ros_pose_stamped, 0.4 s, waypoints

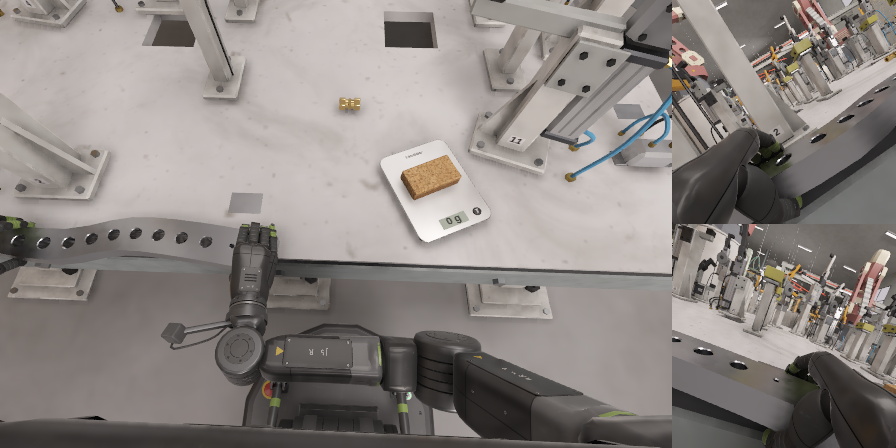R 364 201 7, 56 27 -78, 83 -15 54, 65, tips 15 8 124, 21 90 125, 4 85 125, -12 86 121, -28 103 103. L 363 654 9, 57 -22 -79, -80 10 -60, 44, tips 16 -20 123, 21 -82 125, 4 -76 126, -12 -78 121, -27 -87 110. Camera 180 10 584, 39 2 -92, 4 -100 0
right_pose: {position: {x: 0.3642, y: 0.2015, z: 0.0069}, orientation: {x: 0.688, y: 0.645, z: 0.316, w: 0.100}}
right_gripper: {position: 0.0646}
right_thumb: {thumb_x: 0.0146, thumb_y: 0.0077, thumb_z: 0.1240}
right_index: {index_x: 0.0205, index_y: 0.0896, index_z: 0.1250}
right_middle: {middle_x: 0.0041, middle_y: 0.0851, middle_z: 0.1246}
right_ring: {ring_x: -0.0124, ring_y: 0.0860, ring_z: 0.1213}
right_little: {little_x: -0.0282, little_y: 0.1031, little_z: 0.1029}
left_pose: {position: {x: 0.3630, y: 0.6543, z: 0.0087}, orientation: {x: -0.607, y: 0.727, z: -0.281, w: 0.155}}
left_gripper: {position: 0.0442}
left_thumb: {thumb_x: 0.0164, thumb_y: -0.0198, thumb_z: 0.1231}
left_index: {index_x: 0.0206, index_y: -0.0816, index_z: 0.1254}
left_middle: {middle_x: 0.0038, middle_y: -0.0765, middle_z: 0.1256}
left_ring: {ring_x: -0.0124, ring_y: -0.0776, ring_z: 0.1212}
left_little: {little_x: -0.0272, little_y: -0.0867, little_z: 0.1100}

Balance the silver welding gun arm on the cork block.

right_pose: {position: {x: 0.3620, y: 0.2002, z: 0.0489}, orientation: {x: 0.687, y: 0.645, z: 0.319, w: 0.098}}
right_gripper: {position: 0.0484}
right_thumb: {thumb_x: 0.0164, thumb_y: 0.0298, thumb_z: 0.1230}
right_index: {index_x: 0.0206, index_y: 0.0762, index_z: 0.1249}
right_middle: {middle_x: 0.0041, middle_y: 0.0831, middle_z: 0.1246}
right_ring: {ring_x: -0.0124, ring_y: 0.0835, ring_z: 0.1213}
right_little: {little_x: -0.0276, little_y: 0.1028, little_z: 0.1027}
left_pose: {position: {x: 0.3626, y: 0.6553, z: 0.0540}, orientation: {x: -0.604, y: 0.728, z: -0.282, w: 0.159}}
left_gripper: {position: 0.0298}
left_thumb: {thumb_x: 0.0184, thumb_y: -0.0516, thumb_z: 0.1141}
left_index: {index_x: 0.0202, index_y: -0.0607, index_z: 0.1226}
left_middle: {middle_x: 0.0042, middle_y: -0.0691, middle_z: 0.1234}
left_ring: {ring_x: -0.0124, ring_y: -0.0741, ring_z: 0.1212}
left_little: {little_x: -0.0272, little_y: -0.0882, little_z: 0.1095}
